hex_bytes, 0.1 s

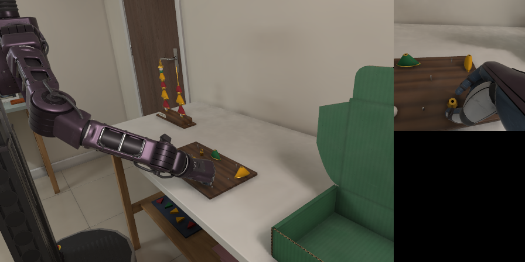R -22 428 695, -5 82 57, 100 0 8, 14, tips 12 21 105, 13 59 106, 6 36 62, -8 34 55, -18 33 50. Base. Camera 458, -3 38 93, 100 9 0

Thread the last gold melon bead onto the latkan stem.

7F47FC80F800800800D29800800800800800800800800800800800800800800800800800800
